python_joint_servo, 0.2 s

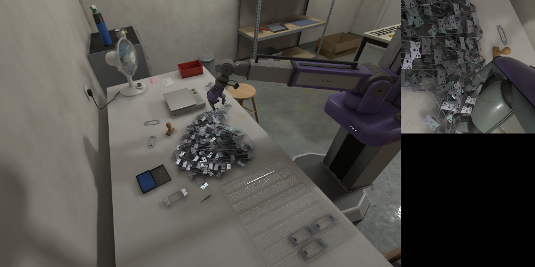R joints 22 96 172 3 -76 -39, 695 -260 151, -27 -25 -93, 93 18 -32, 24, tips 15 18 122, 15 77 123, 6 36 87, -9 32 79, -18 32 70. Torso joints 554. Base. Camera 964 644 819, -12 -73 -68, -97 24 -9
arm.servo_j([0.387, 1.682, 0.172, 0.044, -1.324, -0.678])
arm.gripper.move(0.024)
arm.move_thumb(0.015, 0.018, 0.122)
arm.move_index(0.015, 0.077, 0.123)
arm.move_middle(0.006, 0.036, 0.087)
arm.move_ring(-0.009, 0.032, 0.079)
arm.move_little(-0.018, 0.032, 0.070)
torso.move(0.554)
base.move(0.000, 0.000, 0.000)

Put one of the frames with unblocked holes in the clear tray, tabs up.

arm.servo_j([0.394, 1.678, 0.175, 0.098, -1.327, -1.053])
arm.move_middle(0.006, 0.036, 0.088)
arm.move_ring(-0.009, 0.031, 0.078)
arm.move_little(-0.018, 0.033, 0.071)
